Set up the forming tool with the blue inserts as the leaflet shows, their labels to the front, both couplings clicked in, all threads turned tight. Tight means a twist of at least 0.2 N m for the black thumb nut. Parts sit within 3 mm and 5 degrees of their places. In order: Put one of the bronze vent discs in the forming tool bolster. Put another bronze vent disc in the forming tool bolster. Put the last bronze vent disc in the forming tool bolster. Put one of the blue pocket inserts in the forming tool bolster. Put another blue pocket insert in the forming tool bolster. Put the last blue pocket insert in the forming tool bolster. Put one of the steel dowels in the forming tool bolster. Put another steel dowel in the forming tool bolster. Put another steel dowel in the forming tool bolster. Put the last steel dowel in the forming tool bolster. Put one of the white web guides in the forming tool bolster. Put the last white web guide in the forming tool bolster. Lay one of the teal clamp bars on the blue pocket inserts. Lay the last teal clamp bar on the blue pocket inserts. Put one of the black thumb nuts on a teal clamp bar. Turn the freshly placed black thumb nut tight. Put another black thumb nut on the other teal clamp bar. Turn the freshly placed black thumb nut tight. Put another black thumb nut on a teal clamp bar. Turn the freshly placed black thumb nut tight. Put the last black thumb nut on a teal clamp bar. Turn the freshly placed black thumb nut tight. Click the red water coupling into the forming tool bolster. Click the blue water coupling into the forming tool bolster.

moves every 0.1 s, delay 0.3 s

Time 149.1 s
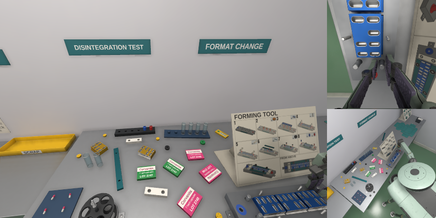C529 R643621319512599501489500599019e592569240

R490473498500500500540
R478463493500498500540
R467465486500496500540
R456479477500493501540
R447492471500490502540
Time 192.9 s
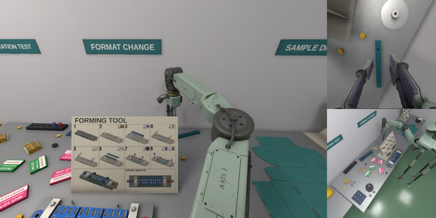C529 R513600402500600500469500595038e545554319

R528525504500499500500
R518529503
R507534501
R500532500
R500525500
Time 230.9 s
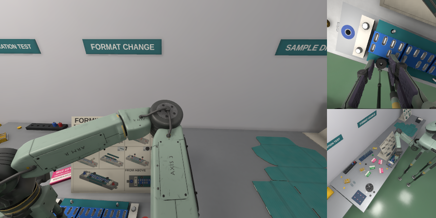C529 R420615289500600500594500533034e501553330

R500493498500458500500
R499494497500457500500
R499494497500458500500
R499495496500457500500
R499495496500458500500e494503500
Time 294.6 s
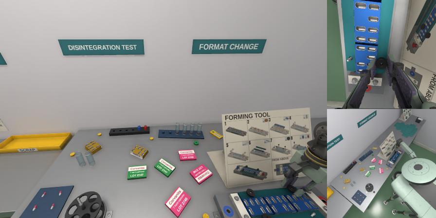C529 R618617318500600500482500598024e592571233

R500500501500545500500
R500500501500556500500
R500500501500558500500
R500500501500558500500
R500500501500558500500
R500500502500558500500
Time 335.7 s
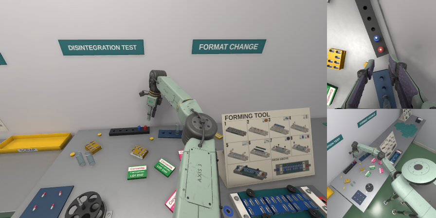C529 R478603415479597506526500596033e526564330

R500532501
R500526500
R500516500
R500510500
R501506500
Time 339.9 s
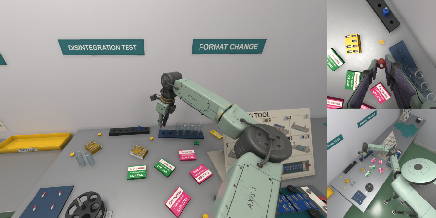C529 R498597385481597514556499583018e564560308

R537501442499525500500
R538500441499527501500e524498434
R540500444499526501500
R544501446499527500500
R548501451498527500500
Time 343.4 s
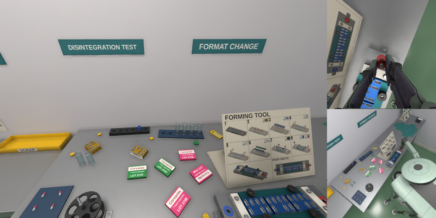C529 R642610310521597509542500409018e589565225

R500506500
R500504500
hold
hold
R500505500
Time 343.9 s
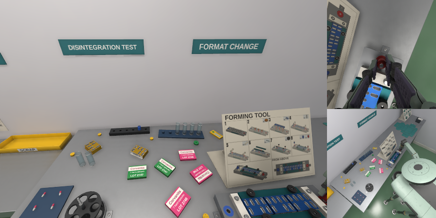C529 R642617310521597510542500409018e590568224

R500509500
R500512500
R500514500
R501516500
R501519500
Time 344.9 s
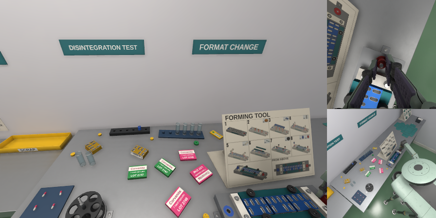C529 R643620311522597511542500409018e590570224

R500500500
R500498500
hold
hold
R500498500499500500512
hold
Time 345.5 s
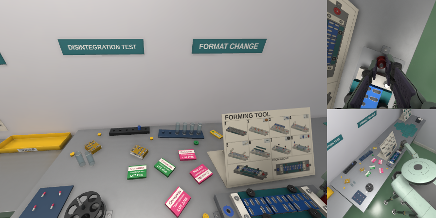C529 R642620310521597510542500409018e590569223

hold
hold
hold
hold
hold
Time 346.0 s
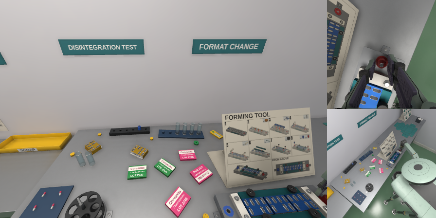C529 R642619310521597509542500409030e590569224

hold
R495486497500498500500
R488471495500495501500
R476456496500487501500
R464454499499479502500
R450462505498472502500
R440473511498468502500
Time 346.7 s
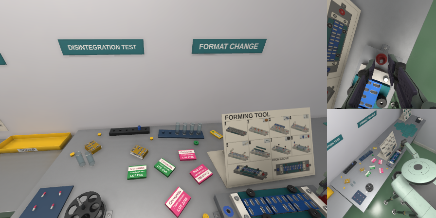C529 R640614309520597510545500411030e589566222

R433486516498464502500
R431495519497462503500
R432500520497461503500
R430500521496458502500e508508520
R432500521496457501500
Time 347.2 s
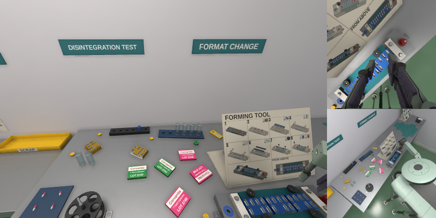C529 R615597312512598515581499442030e586559218

R432501521496456501500
R433501522496455501500
R434501524496454500500e505498546
R436501526497453499500e499485548
R438501528497454499500e496484552
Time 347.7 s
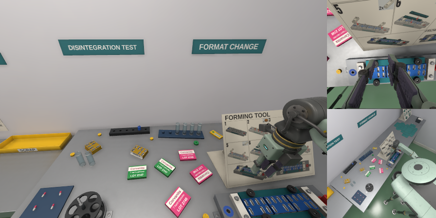C529 R584597321501599513600499503030e589562229

R440500531497454499500
R440500534498453498500
R444500536499454497500
R445500538500454497500
R446500542500454497500
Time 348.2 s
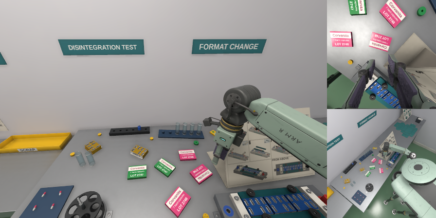C529 R551597334496600504567500574030e589557255

R447501545500454497500
R449500546501455497500
R450500547502455497500
R449500549503456497500
R449501549504457498500
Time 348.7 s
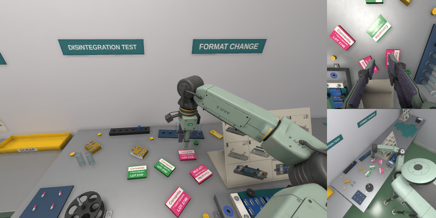C529 R520597356500600499483501599030e577557290

R448500549504459498500
R450500549504461498500
R449500549504463499500
R451501549504466500500
R452502547504469500500
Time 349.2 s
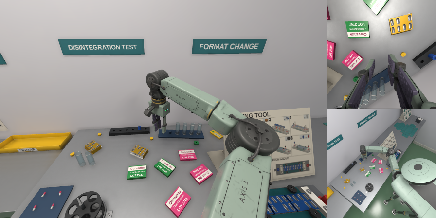C529 R494597380504600504420501559030e553558316

R455503544504472500500
R466507534504480500500
R478510524503486500500
R490509514502493500500
hold
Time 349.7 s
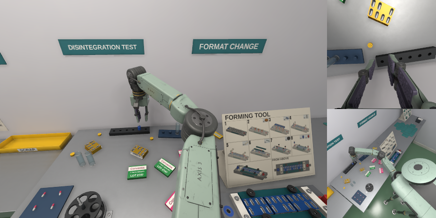C529 R468597403501600510400500504030e523560330

hold
hold
hold
hold
R498514510
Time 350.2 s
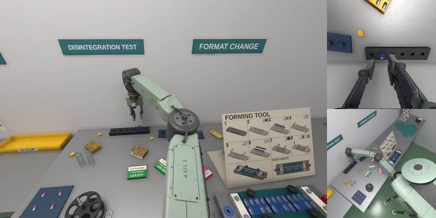C529 R462600410500599512400501491030e514561332

R497529517
R497540515
R499538506
R501532501
R501525500
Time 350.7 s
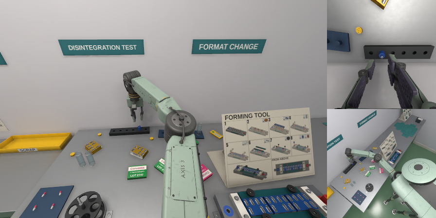C529 R461606413499599512400500492030e511564333

R500516500
R500510500
R500505500
R500503500
R500501500
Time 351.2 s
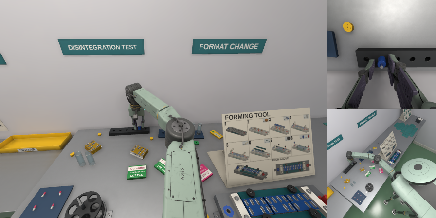C529 R461621415499599512400500492030e513571334

R500500500500500501479
hold
hold
hold
hold
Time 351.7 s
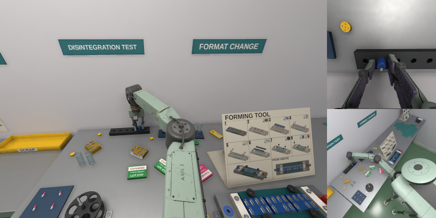C529 R461622415499599512400500492028e513572334

R500500500
hold
hold
hold
hold
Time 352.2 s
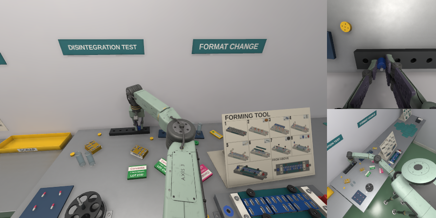C529 R461622415499599512400500492018e514572334

R500487497
R501472492
R505457485500502500500
R510454478500504500500
R523464467500508499500
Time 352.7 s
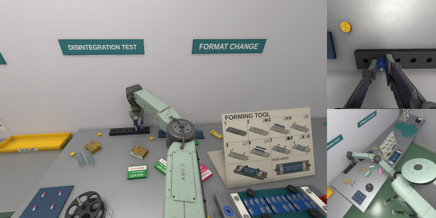C529 R461621414499599512400500492018e514571334

R535481456499511500500
R543493450499514500500
R544498449498515501500e560500474
R543500450498516500500e554502472
R543501450498517500500
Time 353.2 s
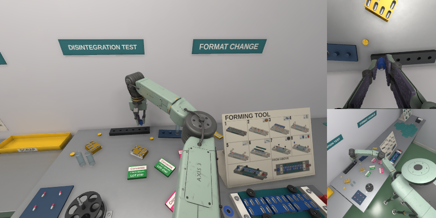C529 R470603401500599514400500502018e530562328

R544501449498518500500
R544501450498518500500
R544500450499519500500e542486453
R544501449499520500500e539481447
R543500449499520500500
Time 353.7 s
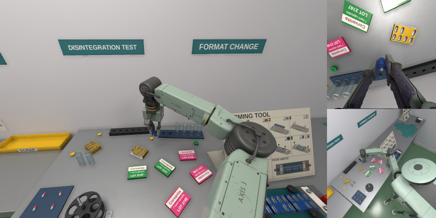C529 R489602378503599513404500527018e559561313

R544501448498520500500
R544500449498519500500
R543500450499518500500
R543500450499518500500
R544501450499518500500
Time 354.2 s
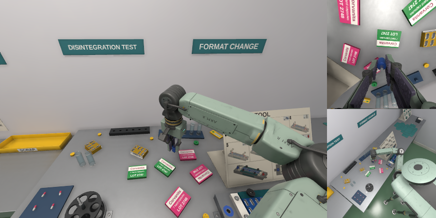C529 R514602349507599511420499560018e579556287

R544501449499517500500e511496424
R544500449499515500500e504493420
R541499452499513500500e499500427
R538500456499512501500e494503431
R531501464499509500500e488495441
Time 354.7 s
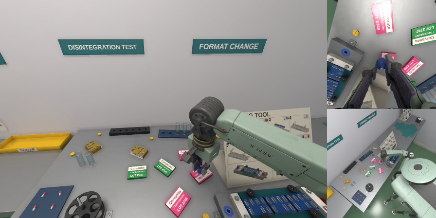C529 R534602327510599508439499580018e589557253

R522500474499506500500e488494458
R512500487
R504500496500501500500
R501500500
hold
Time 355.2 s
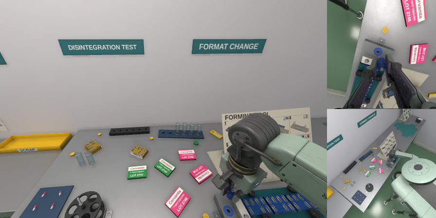C529 R553602304511599505457500590018e586556221

R500502500
R500514500
R500526499
R500529499
R500525499
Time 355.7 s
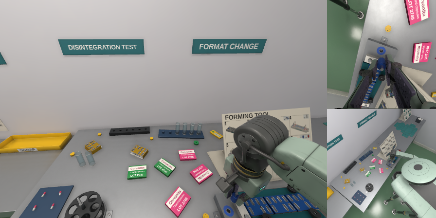C529 R554602303511599505458500591018e586557219

R500517500
R500512500
R500508500
R500506500
R500503500
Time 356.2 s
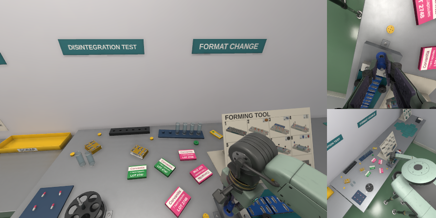C529 R554615303511599505458500591018e587562219

hold
hold
R500504500
R500507500
R500509500
R500511500
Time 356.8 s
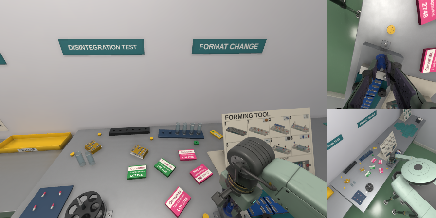C529 R554617303511599505458500591018e587563219

R500512500
R500514500
R500514501
R500512500
hold
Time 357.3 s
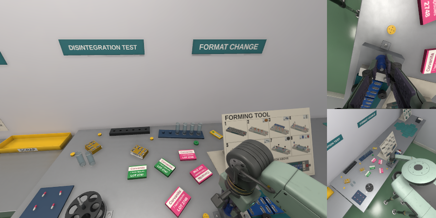C529 R554619303511599506458499591018e588564219

hold
R500505500
R500499500
R500498500
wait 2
R500500500
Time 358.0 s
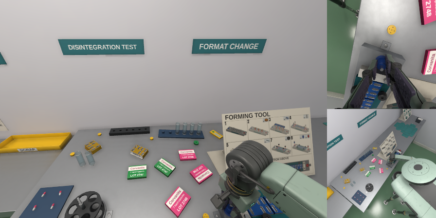C529 R554619302511599506458500591018e587564218

hold
hold
hold
R500500500500500500512
hold
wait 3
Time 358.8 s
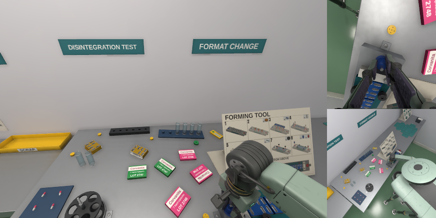C529 R554619302511599505458500591018e588564218

hold
R498485499
R497468499499500500540
R495452498499500502540
R494446497498501505540
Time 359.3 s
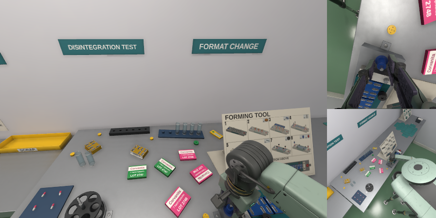C529 R554619302511599505458500591030e588564218

R494442496497501507540
R495445495496501507540
R497455495497500506540
R499467495498500504540e495487500
R501483497499500502540
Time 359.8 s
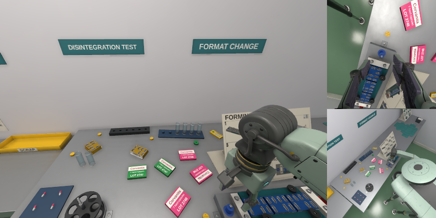C529 R551594301505600503459499591058e585555219

R501494499499501500540
R500499500
R500500500500500500500
R500500500
hold
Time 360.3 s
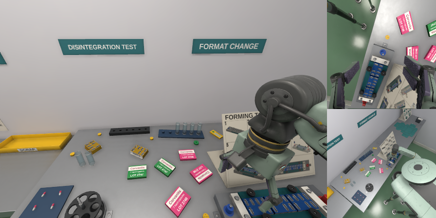C529 R551582299500600500459500591102e583550220

hold
hold
hold
hold
hold
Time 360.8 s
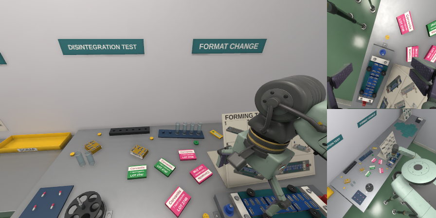C529 R551582299500600500459500591120e583550220

hold
hold
hold
hold
hold
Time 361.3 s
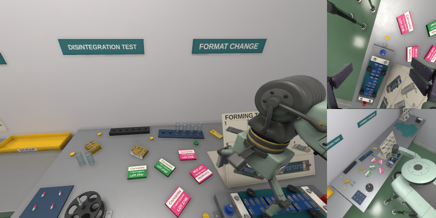C529 R551582299500600500459500591120e583550220

done
